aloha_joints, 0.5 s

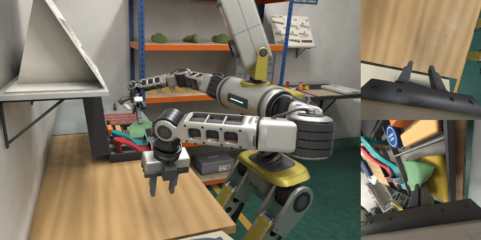R joints 110 90 -129 52 -45 99 -34, 290 -576 62, 7 65 -76, -9 -75 -65, 3. L joints 102 50 -102 97 -69 76 -52, 460 184 123, -3 -29 -96, -99 11 0, 41. Torso joints 342. Base. Camera 710 824 531, -40 -87 -30, -91 41 2
[1.786, 0.874, -1.776, 1.696, -1.208, 1.326, -0.909, 0.37, 1.920, 1.564, -2.250, 0.911, -0.777, 1.721, -0.602, 0.03, 0.342, 0.000, 0.000, 0.000]

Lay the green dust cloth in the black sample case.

[1.786, 0.873, -1.776, 1.696, -1.207, 1.326, -0.909, 0.37, 1.859, 1.510, -2.299, 0.816, -0.678, 1.726, -0.685, 0.04, 0.342, 0.000, 0.000, 0.000]
